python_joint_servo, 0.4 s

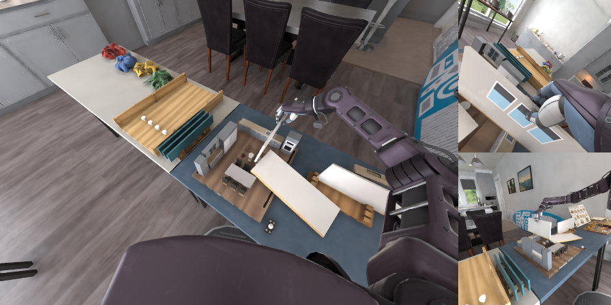R joints 67 42 -71 75 108 -52 -51, 580 -120 220, 8 19 -98, 36 91 20, 3, tips 13 32 104, 20 47 105, 5 47 105, -8 36 47, -18 35 43. Torso joints 727. Base. Head 10 58. Camera 120 10 673, 52 9 -85, 17 -98 0
arm.servo_j([1.167, 0.739, -1.234, 1.307, 1.892, -0.916, -0.895])
arm.gripper.move(0.003)
arm.move_thumb(0.013, 0.032, 0.104)
arm.move_index(0.020, 0.047, 0.105)
arm.move_middle(0.005, 0.047, 0.105)
arm.move_ring(-0.008, 0.036, 0.047)
arm.move_little(-0.018, 0.035, 0.043)
torso.move(0.727)
base.move(0.000, 0.000, 0.000)
head.move(0.175, 1.011)

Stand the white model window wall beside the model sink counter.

arm.servo_j([1.295, 0.681, -1.316, 1.296, 1.783, -1.026, -0.727])
arm.gripper.move(0.000)
arm.move_thumb(0.014, 0.048, 0.097)
arm.move_index(0.018, 0.039, 0.102)
arm.move_middle(0.004, 0.038, 0.101)
arm.move_ring(-0.009, 0.036, 0.047)
head.move(0.173, 1.011)
